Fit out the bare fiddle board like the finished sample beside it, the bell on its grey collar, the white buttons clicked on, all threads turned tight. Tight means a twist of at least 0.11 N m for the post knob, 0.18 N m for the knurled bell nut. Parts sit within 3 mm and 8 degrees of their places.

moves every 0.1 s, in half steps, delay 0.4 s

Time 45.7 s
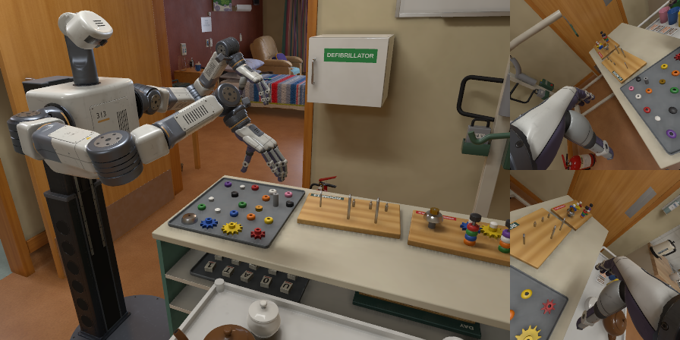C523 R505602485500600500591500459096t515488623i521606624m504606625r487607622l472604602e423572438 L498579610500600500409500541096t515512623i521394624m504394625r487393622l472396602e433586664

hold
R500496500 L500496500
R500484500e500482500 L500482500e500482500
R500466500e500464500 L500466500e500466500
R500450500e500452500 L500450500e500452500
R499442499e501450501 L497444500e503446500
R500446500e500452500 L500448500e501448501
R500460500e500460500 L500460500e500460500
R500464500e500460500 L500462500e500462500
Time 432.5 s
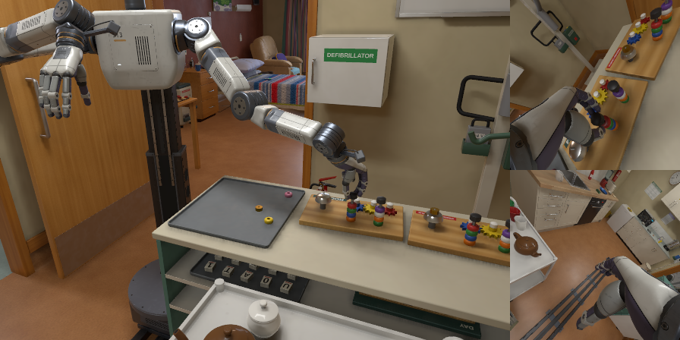C523 R393550468500600500495500400096t515488623i521606624m504606625r487607622l472604602e320520526 L575632507500600500416500446029t515475624i524431625m506431625r490460566l479461559e495571553

Lt500496500i500504500m500499500
Lt500501500i499500500m500501500
Lt500496499i499501500m500503499
Lt501492498i499503499m500506498r500500497l501500497
Li500504499m500505498
Lt500492498i500505498m500505498r500500497
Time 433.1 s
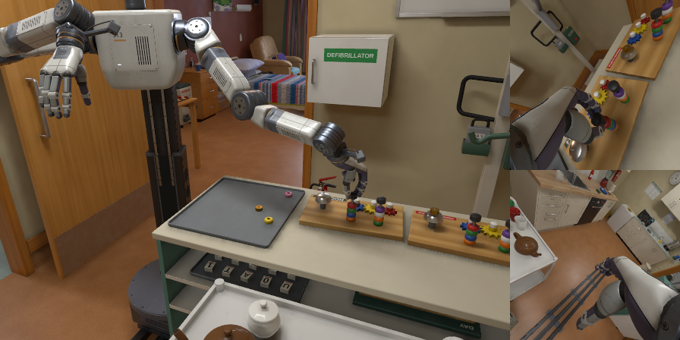C523 R393550468500600500495500400096t515488623i521606624m504606625r487607622l472604602e320520526 L575632507500600500416500446023t515472624i524435626m506433626r490460566l479461559e496571553

L500500500r500500497l501500497
L500500503500506500500t500492498i499504499m500505499r500500497
L500500503499534501500
L499500501499568501500t500491498r500500497l500500498
L500502503500592500500m500505498l500500498
L500502503499602499500t500490497i499505499m500506498r500499497l500499498
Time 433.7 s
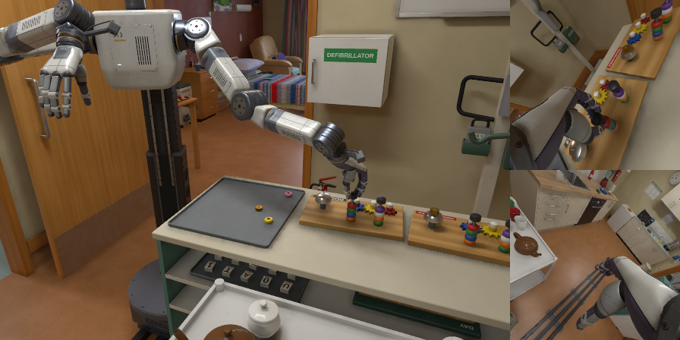C523 R393550468500600500495500400096t515488623i521606624m504606625r487607622l472604602e320520526 L575632507500600500416500446021t515470624i524436625m506434625r490460562l479461556e496571553

L500502503499602499500t500489497i499506499
L500502503500602500500l500499499
L501502501500604500500t499489497r499499499l500499499e548500580
L501502501499604501500
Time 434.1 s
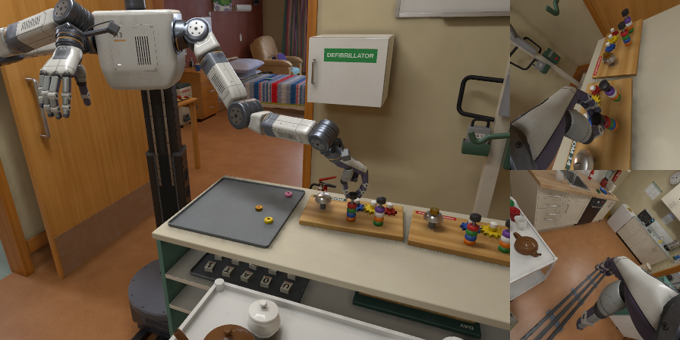C523 R393550468500600500495500400096t515488623i521606624m504606625r487607622l472604602e320520526 L575632508499600500401499483020t516470624i524436625m506434625r491460559l479461553e492582563

L501502501499604501500
L503502503499604501500r500498499l500499499
L501502501499602501500
L501502501500598503500
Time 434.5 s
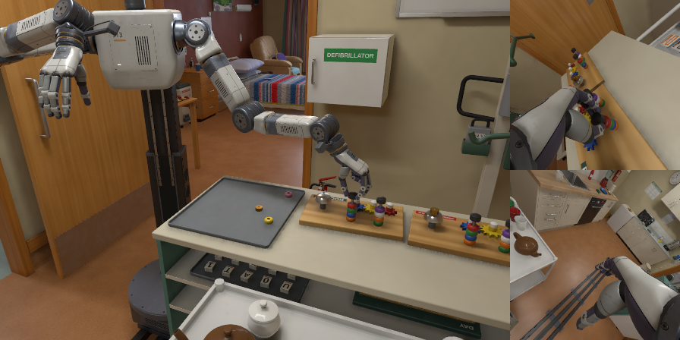C523 R393550468500600500495500400096t515488623i521606624m504606625r487607622l472604602e320520526 L575632508500600501415500552020t517470624i523436625m507435625r490459557l479460552e496587579

L501500501499576501500
L501500501499538501500
L501500501499512501500t498491497i500505498
Lt498490497
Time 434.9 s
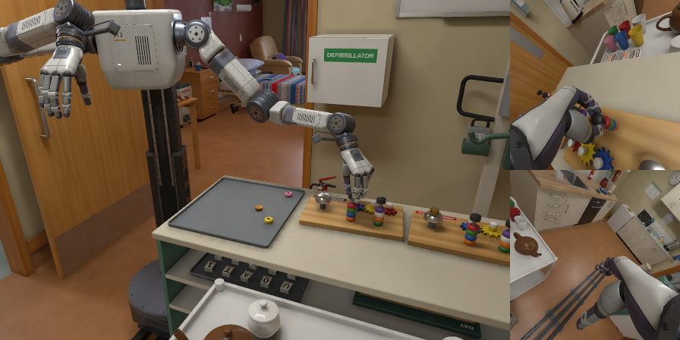C523 R393550468500600500495500400096t515488623i521606624m504606625r487607622l472604602e320520526 L575632508501600501471500596020t516470624i523436626m507435625r490457556l478458551e510578585

hold
L501500501500498500500t499495499i499502500m500503499
L500500500500494500500t500498500i500501500m500501500
L500502500501484499500t500501500i500499500m500499500
